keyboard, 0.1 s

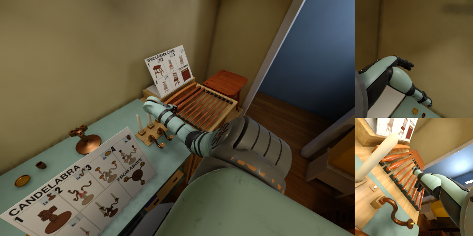R -25 604 599, 21 98 3, 60 -15 78, 0, tips 54 80 67, 19 67 88, 4 71 93. L -503 111 10, -21 44 87, 98 13 17, 81, tips 13 10 103, 18 -89 104, 3 -89 105. Base. Head -54 45. Camera 729, 2 72 69, 100 -3 0

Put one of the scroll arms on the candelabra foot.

R> f12
